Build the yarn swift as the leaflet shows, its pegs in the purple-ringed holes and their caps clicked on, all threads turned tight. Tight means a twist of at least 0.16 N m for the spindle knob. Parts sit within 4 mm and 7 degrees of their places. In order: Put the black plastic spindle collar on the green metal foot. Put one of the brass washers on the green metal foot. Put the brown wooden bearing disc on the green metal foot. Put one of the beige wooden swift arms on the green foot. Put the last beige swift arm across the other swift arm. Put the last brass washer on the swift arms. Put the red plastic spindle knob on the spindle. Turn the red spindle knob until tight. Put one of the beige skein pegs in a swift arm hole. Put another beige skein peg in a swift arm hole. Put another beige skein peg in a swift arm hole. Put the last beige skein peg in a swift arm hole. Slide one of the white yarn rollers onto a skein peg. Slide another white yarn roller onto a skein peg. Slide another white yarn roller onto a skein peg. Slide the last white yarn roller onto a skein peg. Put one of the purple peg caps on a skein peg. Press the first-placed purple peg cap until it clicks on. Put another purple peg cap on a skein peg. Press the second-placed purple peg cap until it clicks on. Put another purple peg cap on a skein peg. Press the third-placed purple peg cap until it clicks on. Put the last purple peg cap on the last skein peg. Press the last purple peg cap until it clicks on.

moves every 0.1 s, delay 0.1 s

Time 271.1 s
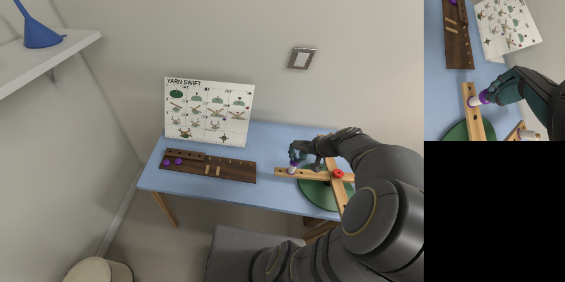C550 R573633338514599498452508588004t513530605i518546604m503546604e546549259

hold
Rt500503499i500503502m500502502
Ri500504502
R504512499t500504499i500503501m500502501
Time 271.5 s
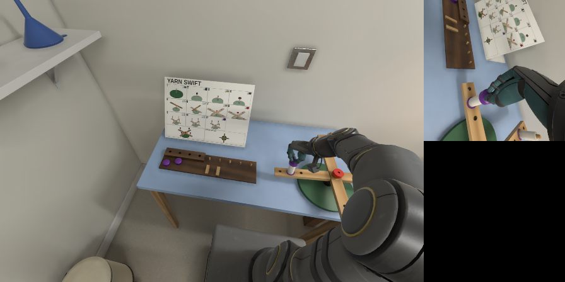C549 R573634338515599499453508588004t512529605i518545604m503546604e546549259

R505507499499499502500t501509497i500499499m501500500
R506500498499500503500
R506487499499500505500t501508498
R506476499500500506500
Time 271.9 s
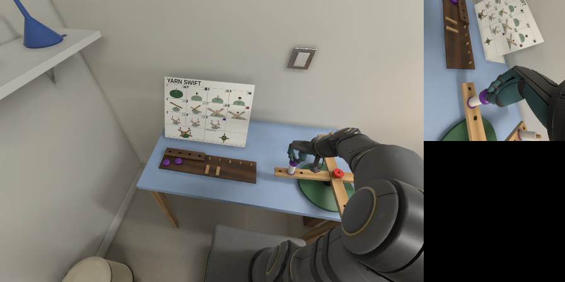C550 R574633338513599498452507587000t513532604i518544604m504545604e546549258

R509468499501500508500
R512468498502500510500i500499500m499500500
R510478498502500509500t500496501i500502501m499502501
Ri500502501
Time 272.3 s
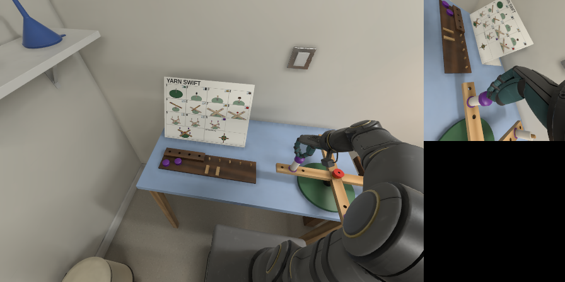C550 R580617335505600499453503588000t513536603i518545604m504546604e549542256

hold
hold
hold
R490503506500498500500t500493500i500507500m500506500
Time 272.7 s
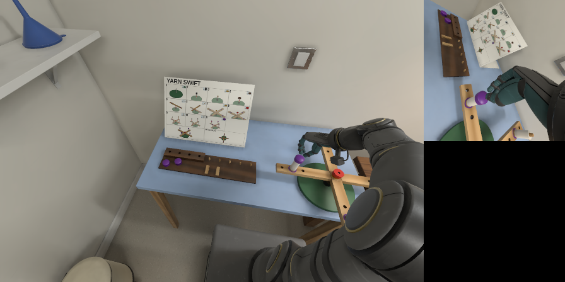C549 R581616338500600500453500588003t513532604i518547605m503547605e549543259

R478507513500496500500t500488500i500512500m500512500
R462512520500492500500t500483500i500517500m500516500
R451515525500489500500t500486500i500513500m500513500
R443517527500487500500i500508500
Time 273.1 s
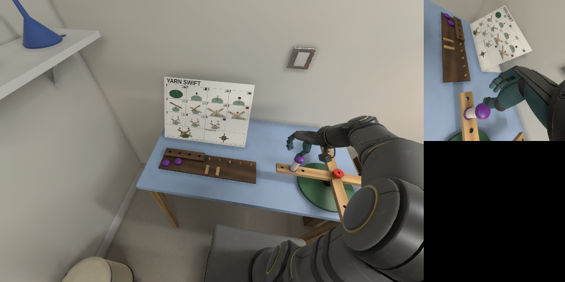C549 R570619343500600500447500585033t513517604i518562605m503562605e549543261

R439518527500485500500
R437519525500483500500
R437519523500481500500
R436519520500480500500
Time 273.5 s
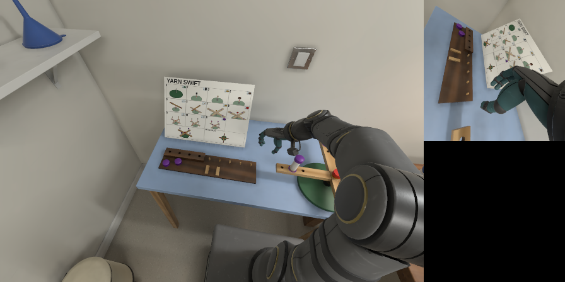C550 R548624349500600500430501572040t513513604i518565605m503565605e551543265

R436519518500480501500
R435518516500479501500
R435518515501479501500
R435518512501478500500
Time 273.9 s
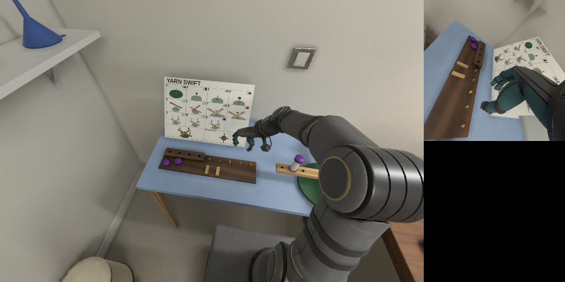C550 R526631355500600499415501552040t513513604i518565605m503565605e551547276

R435519510501479500500
R434519508500479500500
R434519506500480501500
R434518504500481501500
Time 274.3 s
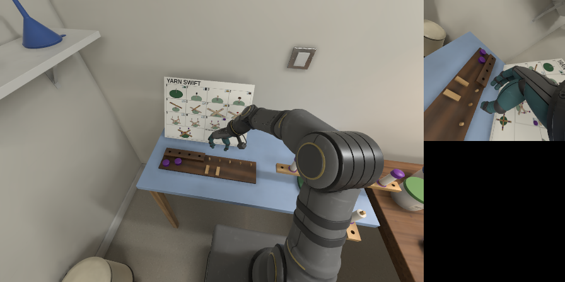C550 R506637358501600500405501532040t513513604i518565605m503565605e549551285

R434518502500482501500
R434518499501483501500
R436519498501485500500
R442518496501488500500
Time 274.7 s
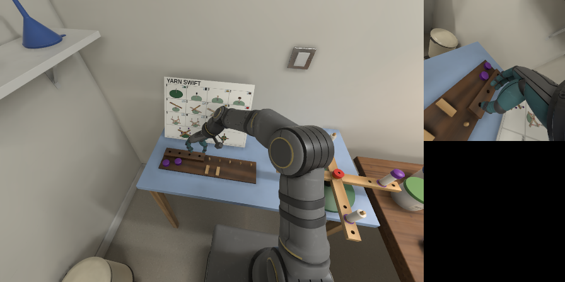C550 R480644358500600500400500508040t513513604i518565605m503565605e540562298

R451517496500491500500
R463515496500494501500
R473513497
R484511498
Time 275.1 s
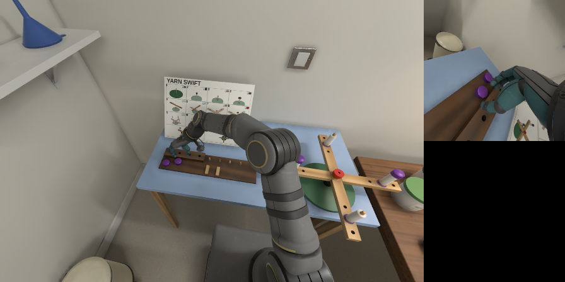C550 R465650357500600499400500500040t513513604i518565605m503565605e532569303

R491508499
R497505499
hold
hold
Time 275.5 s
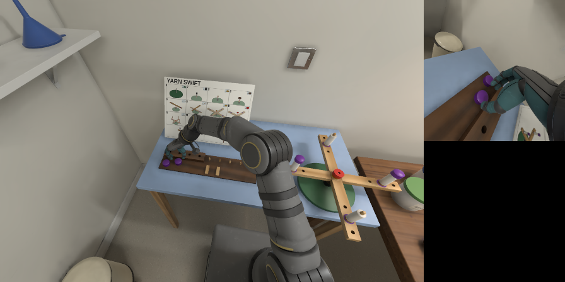C550 R463652357500600500400500500040t513513604i518565605m503565605e531571303

hold
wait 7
R503508499
R504516499
R504519500
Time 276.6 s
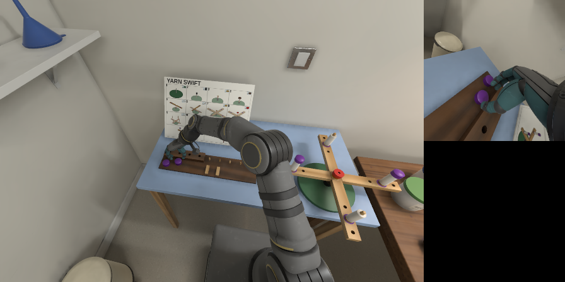C550 R463653357500600500400500500040t513513604i518565605m503565605e531571304

R503516500500499500500
R504512500
R505510500
hold
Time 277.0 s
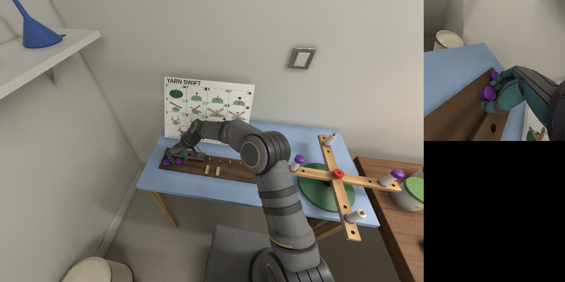C550 R464659356500600500400500499040t513513604i518565605m503565605e531573305

R503502500
hold
hold
hold
Rt500505500i500495500m500495500
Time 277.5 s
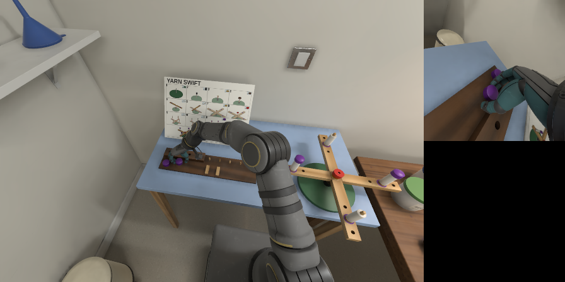C550 R465660357500600500400500499040t513513604i518565605m503565605e532574306

hold
Rm500495500
Rt500504500i500495500m500495500
Rm500495500
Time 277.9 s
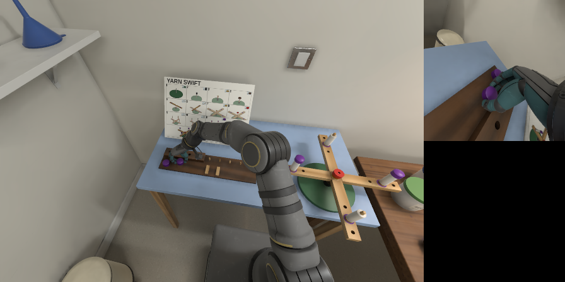C550 R465660357500600500400500499031t513517604i518560605m503560605e532574306

Rt500503500i500496500m500495500
Rt500501500i500499500m500499500
Rt500506499i500497499m500499499
Rt501512498i500494499m500498499
Rt501514497i500493498m500496498
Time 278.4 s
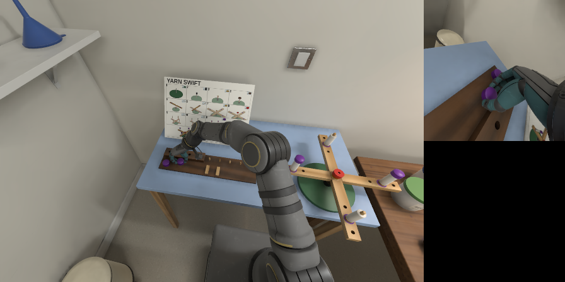C550 R465660357500600500400500499028t513518604i518558605m503558606e532574306

R502493500
R502482500t501513497i499491498m501494498
R509467500500502500500
R520455501500506500500
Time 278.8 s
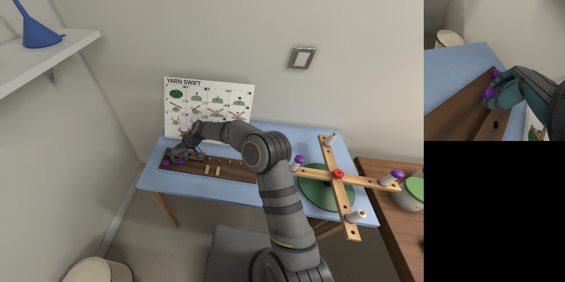C550 R465658356500600500400500499024t513520604i518557605m503558605e532573305

R534452502500510500500
R547457503500512500500
R557467504500514500500
R563475504500516500500
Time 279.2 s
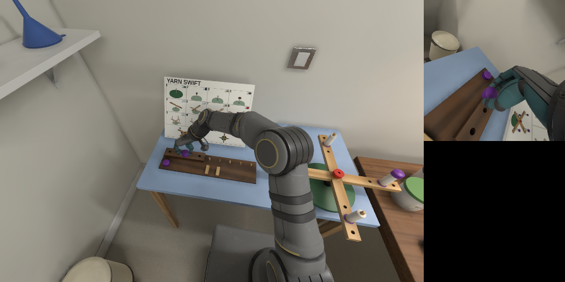C550 R474643357500600500400500508024t513520604i518556605m504557605e538562298

R566482504500517500500
R568485504500518500500
R568487504499519500500
R568487504499521500500
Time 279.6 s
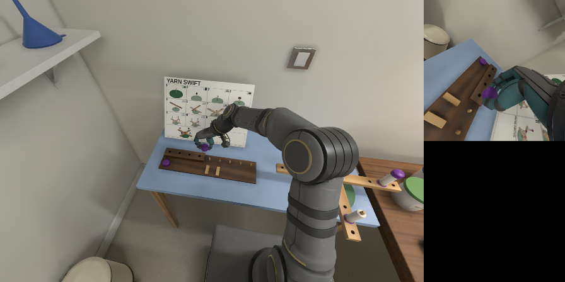C550 R496636359500600501404499528024t513520604i518556605m504557605e547553289

R568488504499521500500
R568488504500522499500
R568488504500522499500
R567487504500523499500
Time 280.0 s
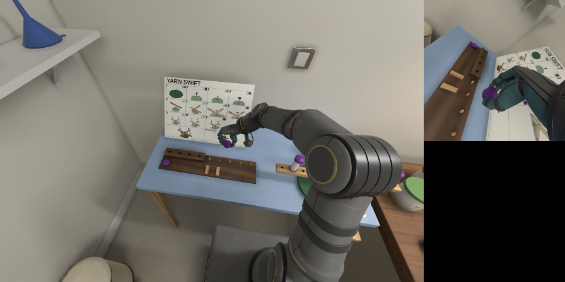C550 R523631360500600500416500554024t513520604i518556605m504557605e552548279

R567487504499523500500
R567487505500523500500
R567488505500523500500
R568488505500523500500
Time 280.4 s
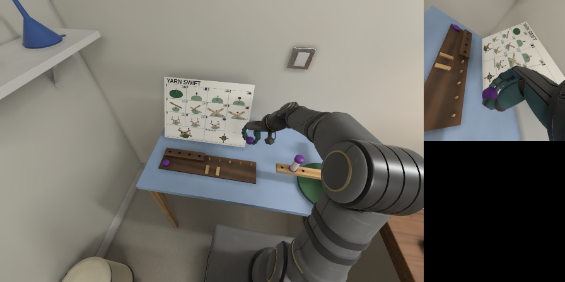C550 R543627362500600500431500573024t513520604i518556605m504557605e554547275

R568488504500523500500
R568488504500523500500
R567488504500522499500
R567488505500521499500
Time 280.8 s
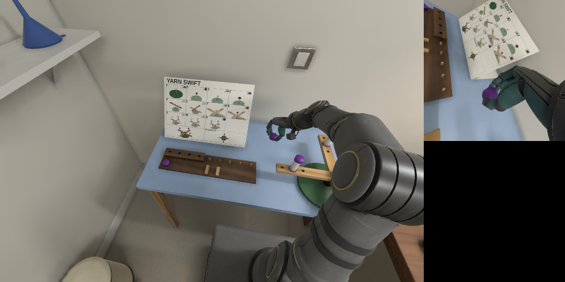C550 R569623364499600500457500590024t513520604i518556605m504557605e558547274

R567488504500520499500
R567487504500519500500
R568488504500518500500
R568488505500517500500
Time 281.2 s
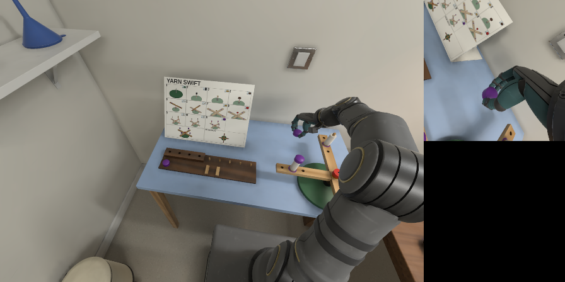C549 R592620367500600500480500598024t513520604i518556605m504557605e562551279

R566488505500515499500e518515518
R562488504500513499500
R555490504500510499500
R546492503500507500500
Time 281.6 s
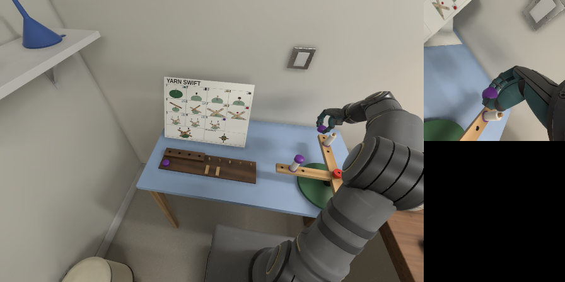C549 R615616369500600500498500600024t513520604i518556605m504557605e569556285

R535494502500504500500
R525495501
R517497501
R510498501
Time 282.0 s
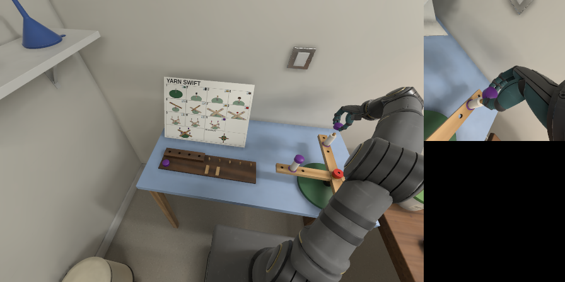C549 R627614369500600500503500600024t513520604i518556605m504557605e574561288

R506499501
hold
R501499500
hold
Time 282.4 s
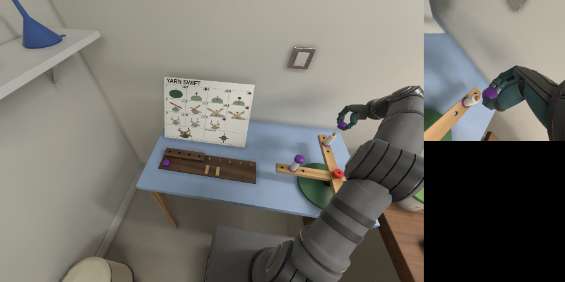C549 R629613369500600500503500600024t513520604i518556605m504557605e575562289

hold
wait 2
Rt500513497m500495499
hold
hold
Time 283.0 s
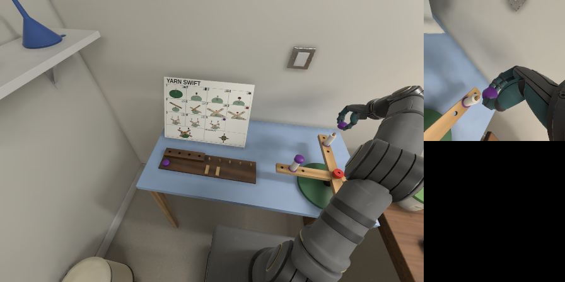C549 R629613369500600500503500600024t513520604i518556605m504557605e575562289

hold
hold
R499500500
hold
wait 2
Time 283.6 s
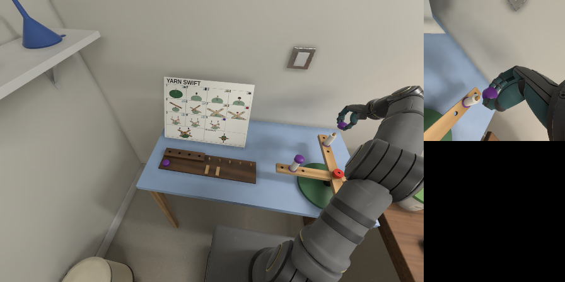C549 R628613369500600500503500600024t513520604i518556605m504557605e575562289

hold
R499510501502500500500
R498520501504500501500
R498526502
R498525502
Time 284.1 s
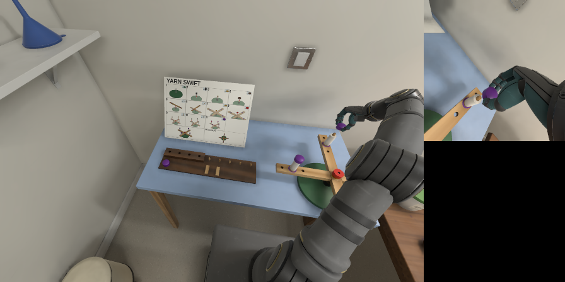C549 R628617370499600502503498600024t513520604i518556605m504557605e575562288

R499521501
R499515500
R498509500
R497503501
